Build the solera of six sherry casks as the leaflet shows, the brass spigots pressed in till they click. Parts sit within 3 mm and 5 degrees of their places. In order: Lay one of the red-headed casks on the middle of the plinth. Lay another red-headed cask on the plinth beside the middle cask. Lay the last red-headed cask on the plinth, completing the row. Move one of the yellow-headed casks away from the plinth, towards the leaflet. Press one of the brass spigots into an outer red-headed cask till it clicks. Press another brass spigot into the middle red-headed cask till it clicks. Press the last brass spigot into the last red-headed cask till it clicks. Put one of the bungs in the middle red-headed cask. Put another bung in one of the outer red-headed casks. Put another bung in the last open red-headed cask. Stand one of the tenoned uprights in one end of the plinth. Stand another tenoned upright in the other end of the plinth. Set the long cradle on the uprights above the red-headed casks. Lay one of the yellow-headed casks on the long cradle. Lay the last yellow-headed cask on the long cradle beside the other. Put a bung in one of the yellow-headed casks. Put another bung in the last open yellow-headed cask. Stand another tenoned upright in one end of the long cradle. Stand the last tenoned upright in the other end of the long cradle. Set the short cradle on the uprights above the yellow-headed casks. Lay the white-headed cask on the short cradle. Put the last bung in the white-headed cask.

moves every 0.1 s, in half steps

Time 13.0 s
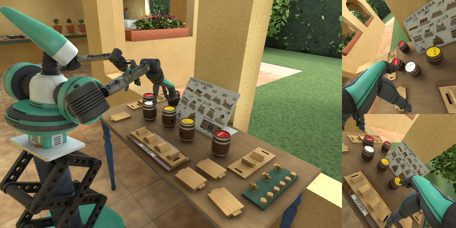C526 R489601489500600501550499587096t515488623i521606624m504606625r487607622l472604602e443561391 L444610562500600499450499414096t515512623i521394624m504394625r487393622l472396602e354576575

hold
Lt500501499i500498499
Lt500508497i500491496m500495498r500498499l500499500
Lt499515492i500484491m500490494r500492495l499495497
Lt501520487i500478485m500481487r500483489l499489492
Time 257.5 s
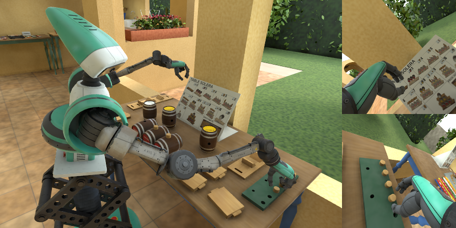C526 R614662425501600501599499489038t515521624i524573625m506574625r490540566l478539559e509618396 L521599579535590526417543463016t515469624i524438625m506438625r490460566l479461560e408602577

R501510504
R502518506
R503522503
R503522503502500499500
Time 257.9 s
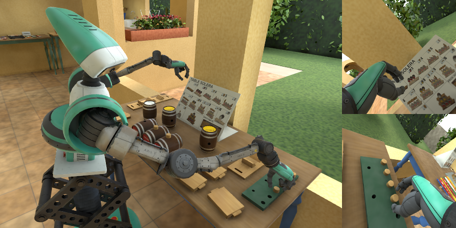C526 R614665426501600501599500489038t515521624i524573625m506574625r490540566l478539559e509618398 L521599579535590526417543463016t515469624i524438625m506438625r490460566l479461560e408602577

R501518502
R500512500
R499508498
hold
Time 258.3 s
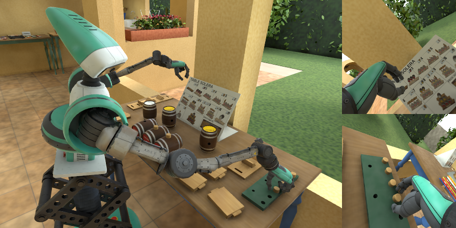C526 R614668426501600501599499489038t515521624i524573625m506574625r490540566l478539559e509619398 L521599579535590526417543463016t515469624i524438625m506438625r490460566l479461560e408602577

hold
Rt500503500i500497500m500497500
Rt500506500i500495500m500495500
Ri500495500
Rt500505500i500495500m500495500
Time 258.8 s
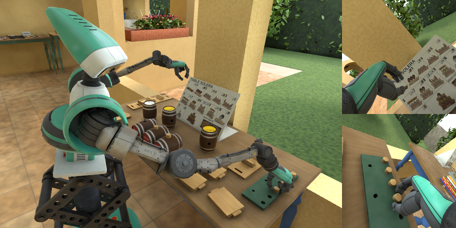C526 R614669426501600501599499489029t515525624i524569625m506570625r490540566l478539559e509619398 L521599579535590526417543463016t515469624i524438625m506438625r490460566l479461560e408602577

Rt500504500i500495500m500495500
Rt500504500i500495500m500495500
Rt500504500i500495500m500495500
Rt500504500i500495500m500495500
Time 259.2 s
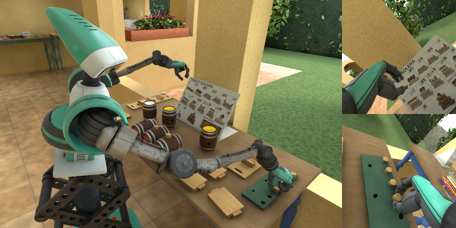C526 R614669426501600501599499489019t515529625i524563626m506564625r490540566l478539559e509619398 L521599579535590526417543463016t515469624i524438625m506438625r490460566l479461560e408602577

Rt500499500i500494500m500499500
Rt500505499i500498499m500499499
Rt501510497i499498498m500497498r500500498l501500498
Rt501513496i499498498m500496498r500500497
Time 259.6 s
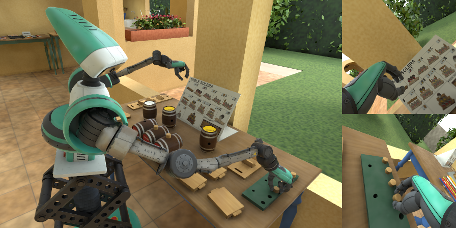C526 R614669426501600501599499489018t515530625i524562625m506563625r490540566l479539559e509619398 L521599579535590526417543463016t515469624i524438625m506438625r490460566l479461560e408602577

Rt501509498m500497499l501500497
Ri499495499m500495498r500500497
Rr500500497l500500498
Rl500500498
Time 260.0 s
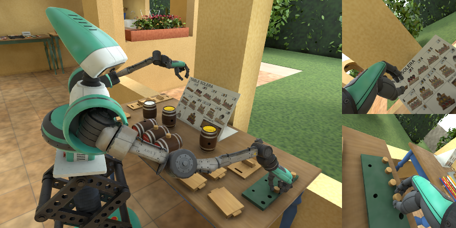C526 R614669426501600501599499489017t515531624i524562625m506563625r490540562l479539556e509619398 L521599579535590526417543463016t515469624i524438625m506438625r490460566l479461560e408602577

Rt501509498r500500497l500500498
R500498500l500501498
R500494500t501510497r500501497l500501498
R500490500l500501498
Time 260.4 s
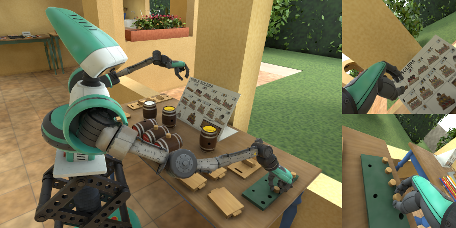C526 R614668426501600501599499489017t515531625i524562625m506563625r490540559l479540553e509619398 L521599579535590526417543463016t515469624i524438625m506438625r490460566l479461560e408602577

R500482500i499495499r500501498l500501498
R499474498r499501498
R499464498i499494498l500501499
R498460501t500510497r499501499l500501499
